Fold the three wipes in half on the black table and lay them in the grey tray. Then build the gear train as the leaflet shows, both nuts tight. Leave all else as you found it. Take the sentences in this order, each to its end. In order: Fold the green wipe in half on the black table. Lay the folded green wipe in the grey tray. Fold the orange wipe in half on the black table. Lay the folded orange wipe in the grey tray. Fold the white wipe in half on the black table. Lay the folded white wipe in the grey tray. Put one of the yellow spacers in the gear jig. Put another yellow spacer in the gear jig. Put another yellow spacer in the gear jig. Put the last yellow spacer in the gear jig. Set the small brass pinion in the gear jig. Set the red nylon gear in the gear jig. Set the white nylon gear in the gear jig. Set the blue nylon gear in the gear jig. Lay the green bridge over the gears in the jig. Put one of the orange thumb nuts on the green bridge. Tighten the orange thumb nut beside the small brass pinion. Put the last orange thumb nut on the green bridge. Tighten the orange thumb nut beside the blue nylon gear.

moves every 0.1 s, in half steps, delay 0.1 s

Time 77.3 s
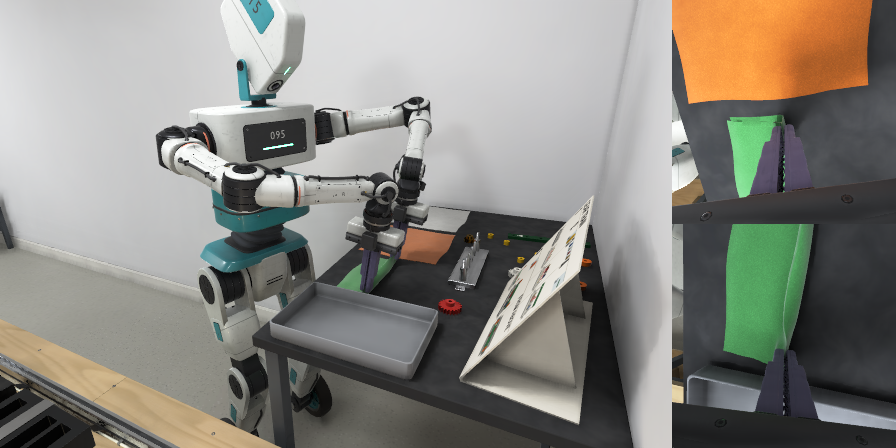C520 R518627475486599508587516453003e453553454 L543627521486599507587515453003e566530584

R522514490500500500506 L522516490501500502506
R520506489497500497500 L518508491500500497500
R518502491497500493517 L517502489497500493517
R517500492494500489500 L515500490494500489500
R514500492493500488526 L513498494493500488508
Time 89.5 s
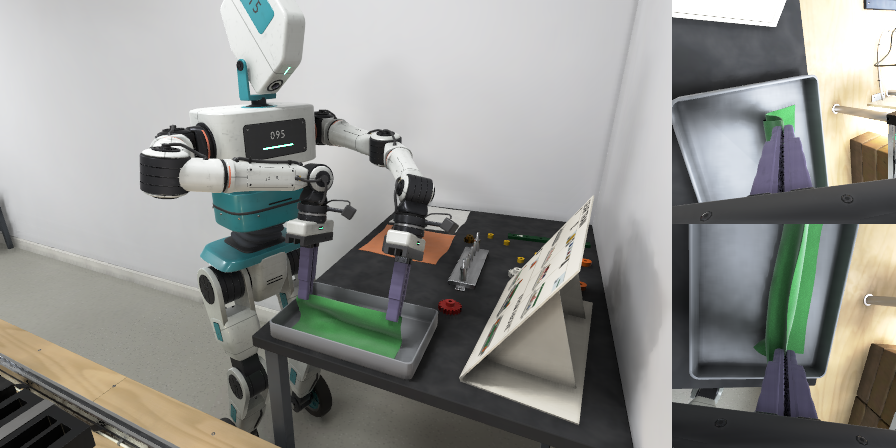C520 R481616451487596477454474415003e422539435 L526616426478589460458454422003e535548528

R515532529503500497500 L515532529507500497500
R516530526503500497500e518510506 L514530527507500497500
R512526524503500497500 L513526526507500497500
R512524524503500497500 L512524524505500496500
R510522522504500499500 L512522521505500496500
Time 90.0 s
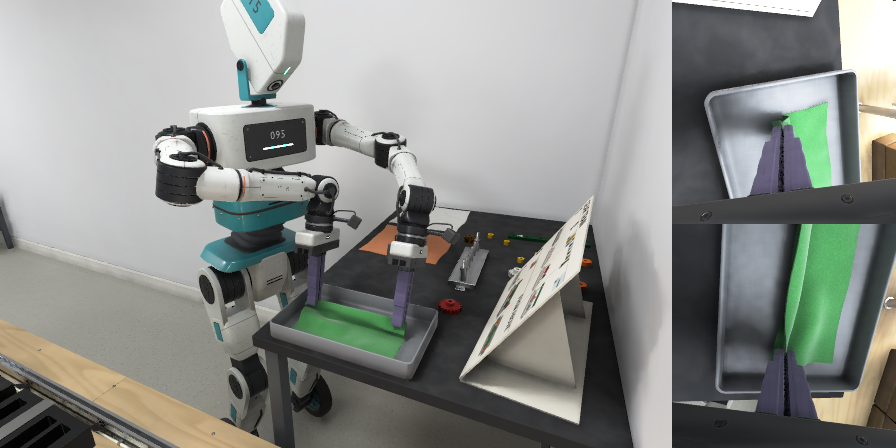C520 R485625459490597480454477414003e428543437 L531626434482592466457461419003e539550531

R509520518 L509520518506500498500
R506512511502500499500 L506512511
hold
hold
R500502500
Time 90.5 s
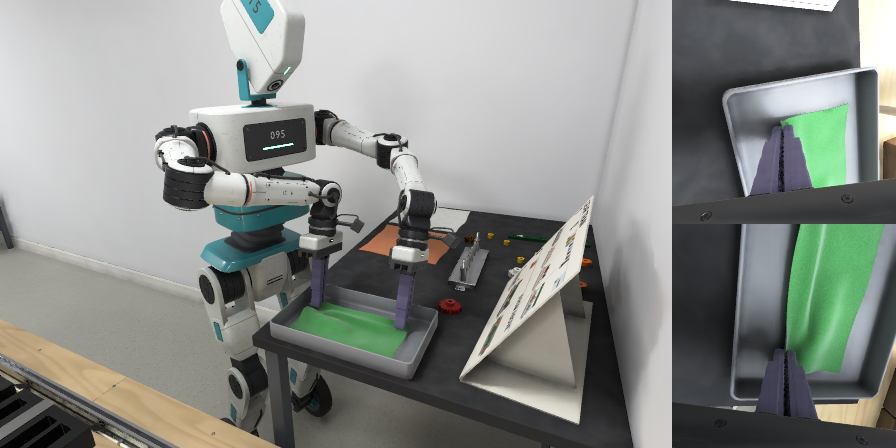C520 R487629462490598481454479414003e430546438 L533629438483593469456464418003e540551532

R500502500500500500514 L501500502500502500515
R500502503502500499506 L503500503500502500506
R502502506502500499509 L504500505502500499509
R503500507 L504500505
R504498505503500500500 L502498506502500499514
R504496505503500500504 L503498507
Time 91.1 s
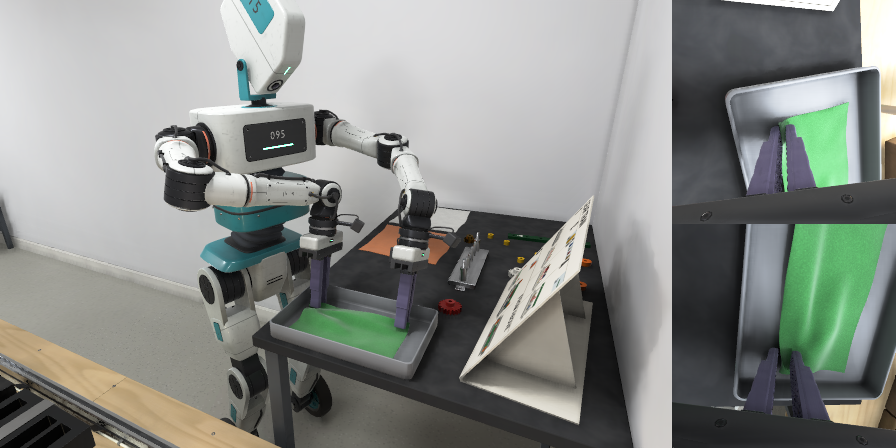C520 R487629463491598482454479414012e431546438 L533629438483594469456465418010e541551533

R504496505502500499500 L502496506502500499500
R502492506 L504494505e503486500
R502488506502500499506 L502490506502500499506
R504484505 L502484506502500499500
R503480503503500497500 L501478504503500500500
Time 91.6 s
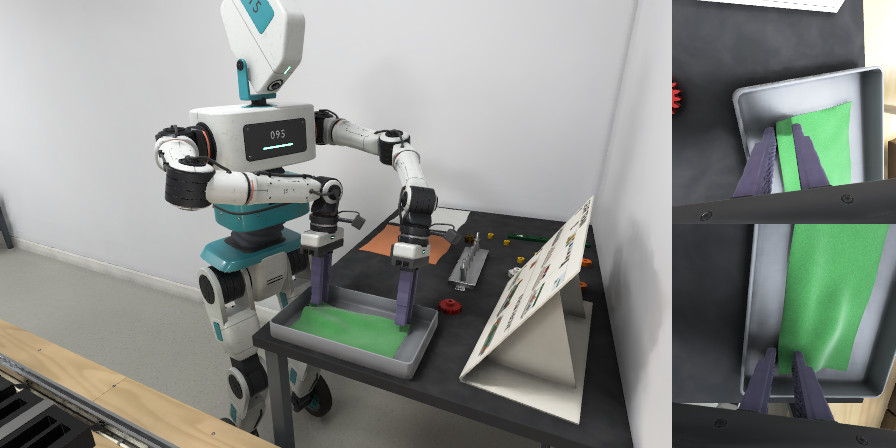C520 R488627465491598483453481414022e431545438 L534628440484594470455466417023e542548534

R501470504 L503468503503500500500
R501458502504500499508 L501458502503500497508
R501446502504500499500 L501446502
R501440502504500499500 L500440503
R501460502 L501460502
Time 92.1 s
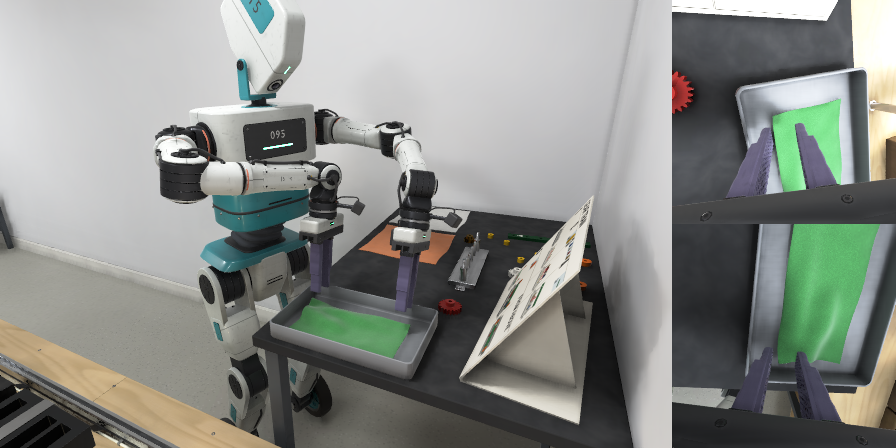C520 R489617466493599487453485413030e429541437 L534617441485595472455468416031e543542534

L500486500
R500500500500500500500
hold
hold
hold
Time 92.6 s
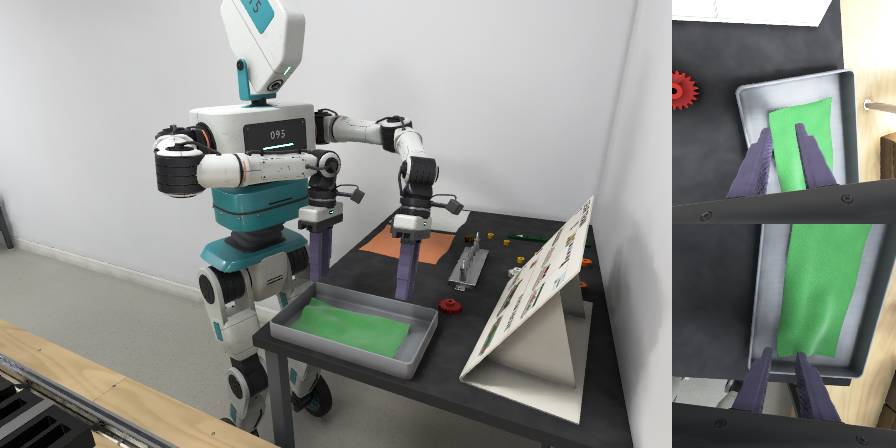C520 R489612466493599488453486413030e428539437 L535612441485595472455469416031e543539534

R503502500 L503502503 B500500499
B500500497
R501500502 L504500502 B500500496
R504500502500498500500 L505500503502498499500 B500500494
R505500503 L508500506 B500500492
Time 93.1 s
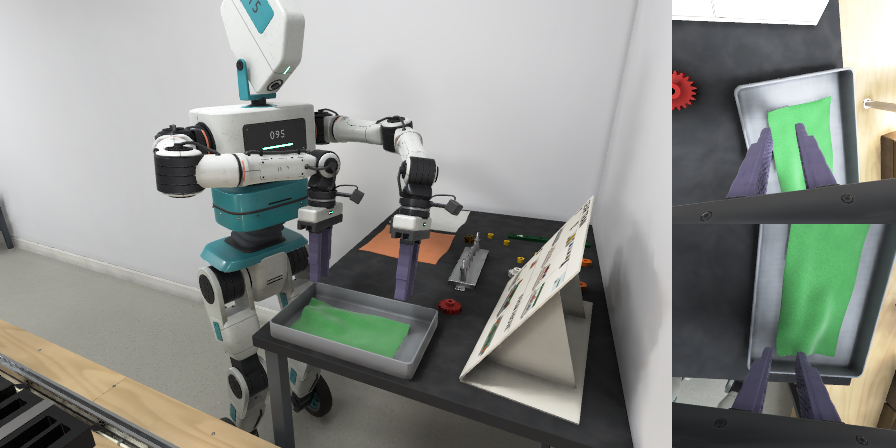C520 R489612466493599488453486413030e428539437 L534612441485595472454469417031e544540534

R508500504500498500500 L509500508500498500500 B500500490
R509500505500498500500 L513500510500496500500 B500500489
R512500508500496500500 L516500513500496500500 B500500487
R515500508500494500500 L519498515500496500500 B500500486
R516500509500494500500 L522500518500494500500 B500500484
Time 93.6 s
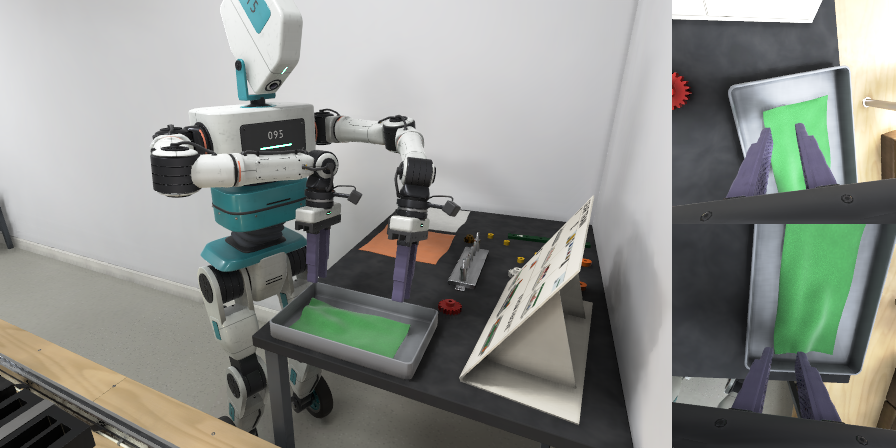C520 R487612465493599488452486414030e426539439 L532612439485595473453469417031e545539532

R518500511500494500500 L523500520501494501500 B500500483
R521500511500494500500e518492508 L525500521501494501500 B500500482
R522500512500494500500 L528500523500494500500 B500500481
R524498513500494500500 L531500526500494500500 B500500479
R526498514500492497500 L531498525500492500500 B500500478
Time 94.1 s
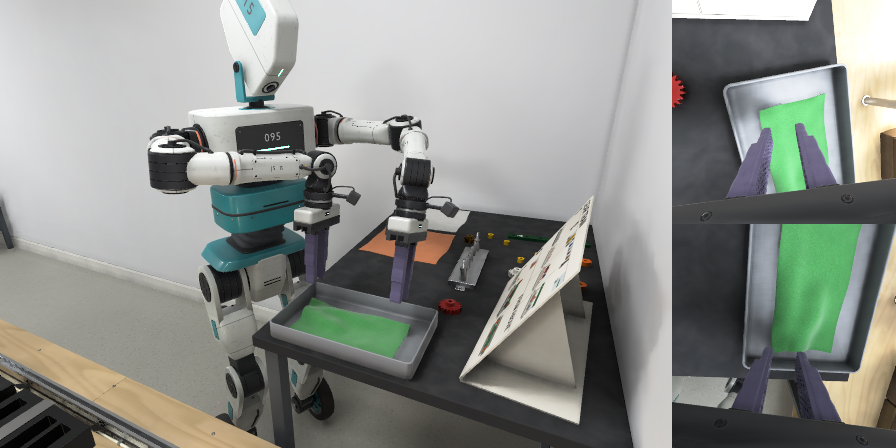C520 R486612464492599488451486414030e423538442 L531612439485595473452469418031e549539531

R526502514501492499500 L533500526500492500500 B500500478
R527502514500492500500 L535502530500492500500 B500500477
R531500517500490500500 L539500532500490500500e527488532 B500500477
R530500518500490500500 L539500531500490500500 B500500476
R530500517500492500500 L537500531500492500500 B500500476
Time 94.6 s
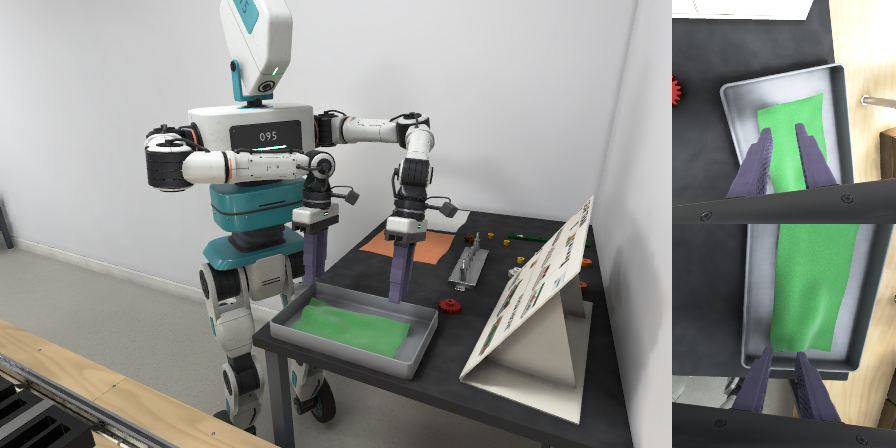C520 R486612464493599488450486414030e420538446 L531612438485595473452469418031e554537529

R530502517500490500500 L538504533502492501500 B500500476
R532500517498490499500 L541500532502490501500 B500500476
R531500518498490499500 L541500533500490500500 B500500476
R532498518500490500500 L540500533500490500500 B500500476
R532498517500490500500 L540500534500490500500 B500500477
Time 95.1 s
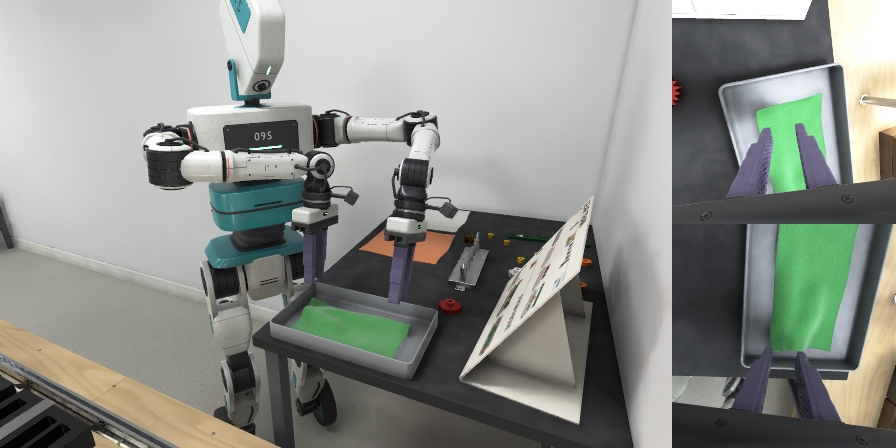C520 R485612464493599488450486415030e419539451 L530612438484595473452469418031e559536528

R531500518501490498500 L540498531500490500500 B500500477
R531500518501492498500 L537498531500492500500 B500500478
R530500516500492500500 L537500532502492501500 B500500479
R529500514500490500500 L537502531502492501500 B500500480
R528500516500490500500 L536500530501492498500 B500500481
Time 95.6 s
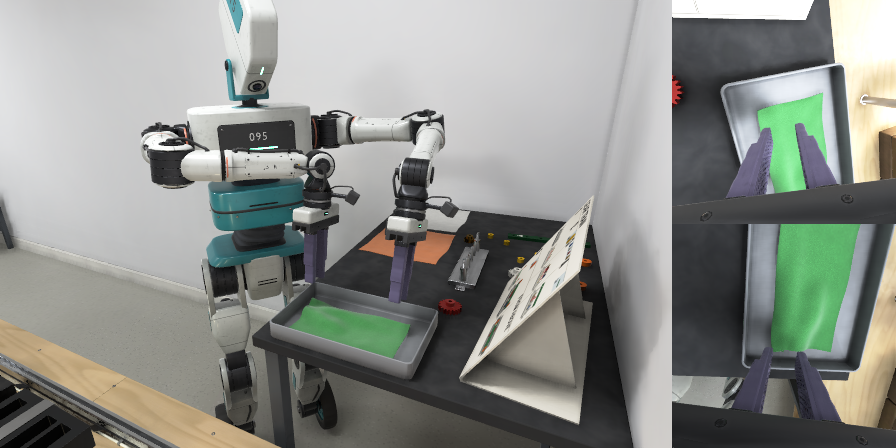C520 R486612464493599488451486414030e418539456 L531612438484595473453469418031e563535527

R526500514498492499500 L533500527501492498500e517490532 B500500482
R525500513498494499500 L532500526500492500500 B500500483
R523500512500494500500 L530500524500492500500 B500500484
R522500513500492500500 L529502523500494500500 B500500486
R521500512500492500500 L525500521500494500500 B500500488
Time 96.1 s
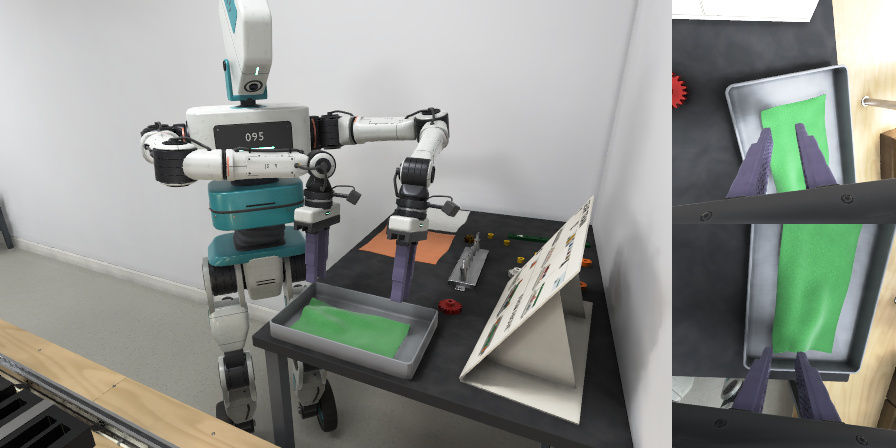C520 R487612465493599488451486414030e418540461 L532612439485595473453469417031e566534527

R519500511501494498500 L522500519502494501500 B500500489
R516500507501496498500 L520500518502494501500 B500500491
R515500507500496500500 L518500514500496500500 B500500492
R514500508 L516500514500496500500 B500500494
R510500507500498500500 L513500510 B500500496
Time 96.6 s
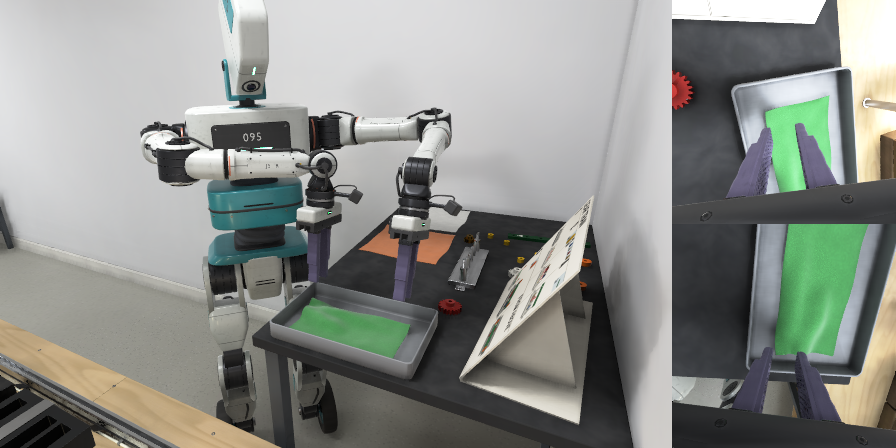C520 R488612465493599488452486413030e418540464 L533612440485595473454469417031e568535528

R507500505500496500500 L511500509500498500500
R507500505 L508500508500498500500
R506500502 L507500505
hold
R502502501 L502500501
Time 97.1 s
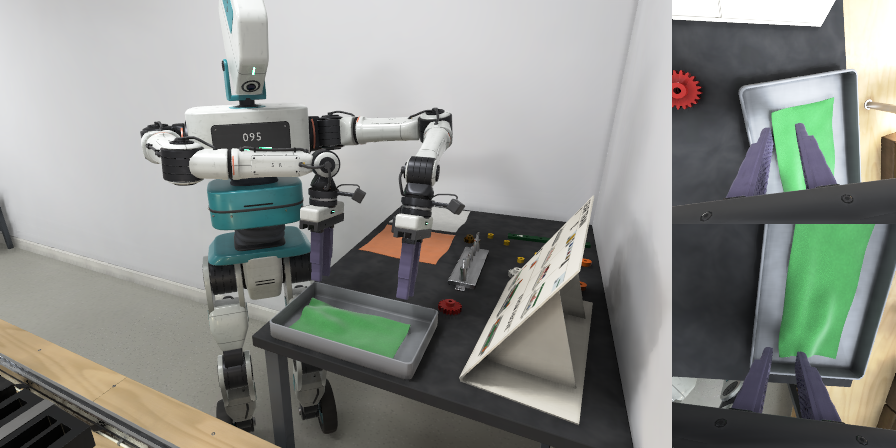C520 R490612466493599488453486413030e420540465 L535612442485595473455469416031e569535530

hold
R500500500
hold
hold
hold
R501514498503500499500 L500512500506500496500
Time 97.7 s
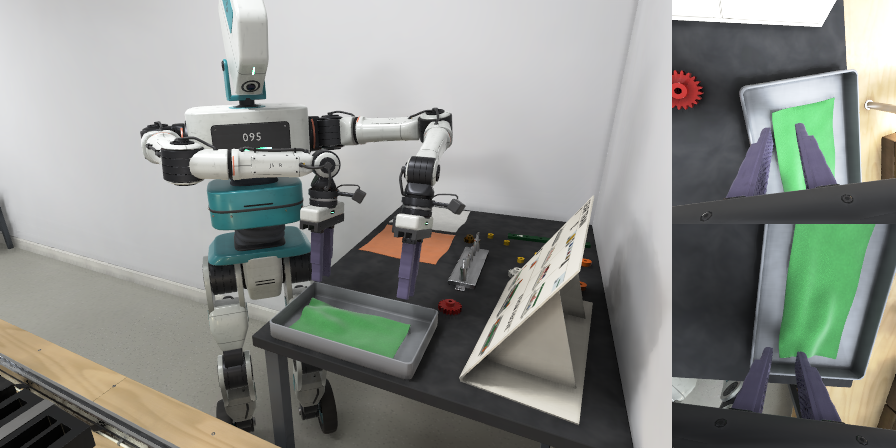C520 R490612466493599488453486413030e420540465 L536612442485595473455469416031e569535531

R503526497503500497500 L499526497514500493500
R504532495505500498500 L498532495517500492500
R504532495505500498500 L499532497515500491500
R503530497503500497500 L501532498515500491500
R504530495504500495500 L499530497515500491500
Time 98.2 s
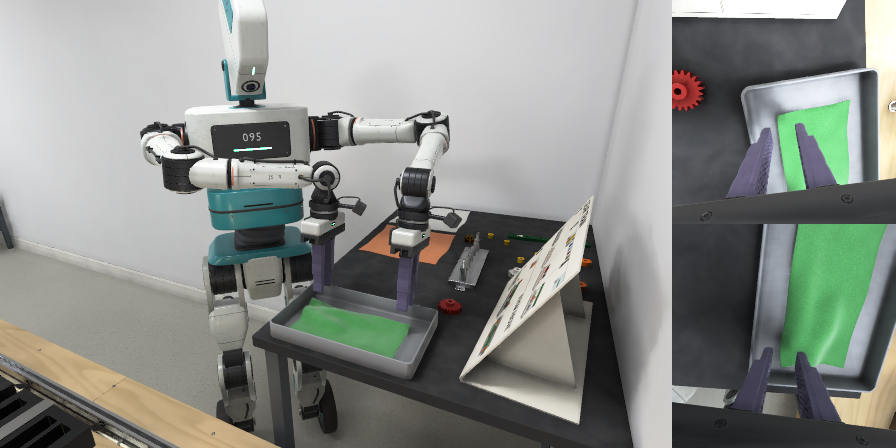C520 R490618465495600492453490412030e419545465 L535618441491598483454481413031e565536522

R504530495506500496500 L497530497515502491500
R503528497505502498500 L499528497514502493500
R503518499 L499518497509500495500
L500506500
hold
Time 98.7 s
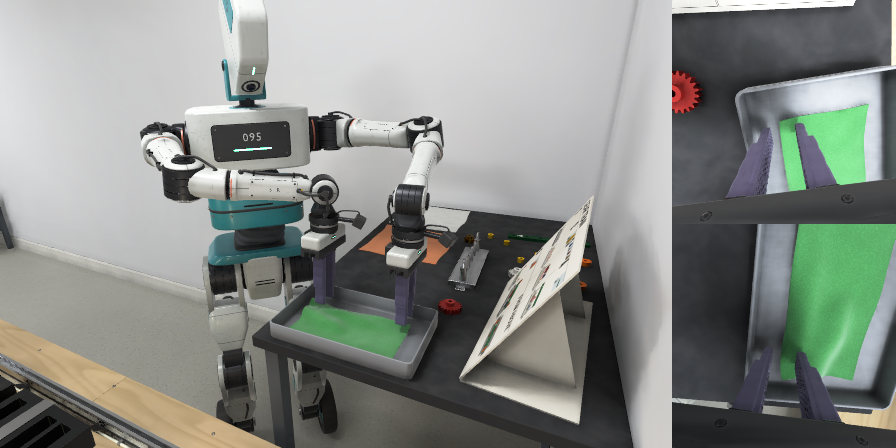C520 R491626464497600495452495412030e419550465 L535626441498600496452495412031e558538513

hold
R500514500498500499500 L498514499497500501500
R502526501497500501500 L494526500497500503500
R501524503 L495524502
R502514501 L500514500
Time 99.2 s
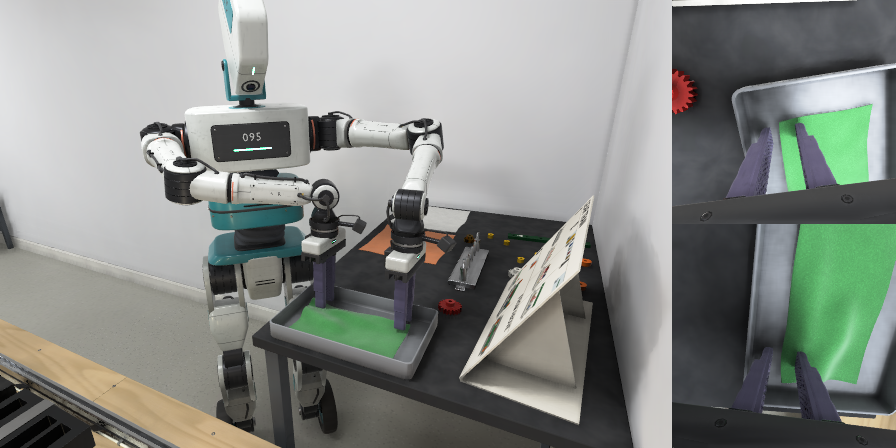C520 R491629465497600494452494412030e419551466 L534629441497600495453494412031e558539513

R500510500 L502510501
R500506500 L500508500
R500504500
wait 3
R500502500500500500495 L500502500500500500495
R498502499500498500489 L498500499500500500489
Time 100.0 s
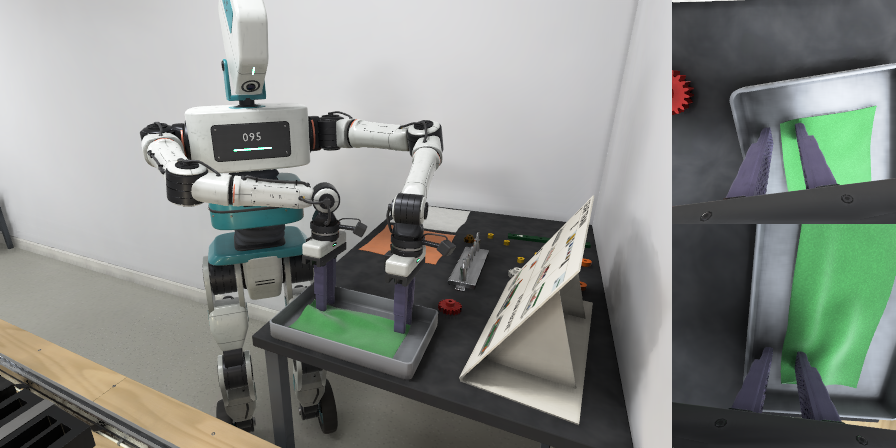C520 R492631465497600494452493412030e420552466 L534631441497600494453493412031e558540513

L499500497
R499502497500500500483 L499500497500500500493
R497502497 L499502497
R498502495500500500493 L499502497500500500494
R498502495500500500493 L498502495
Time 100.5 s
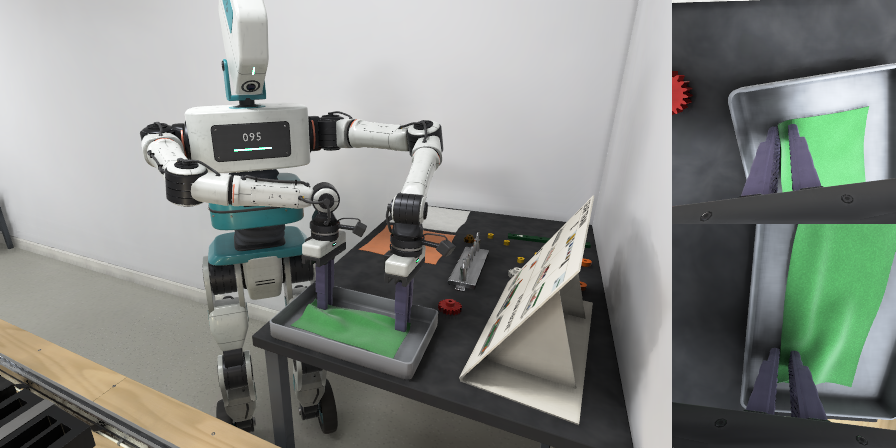C520 R491630465497600494453493412008e419552466 L534631440497600494453493412005e558540512

R496508494 L496502494500500500495
R495508491 L496502494
R495508491 L498502495
R495508491 L498502495
R494508493 L498502495
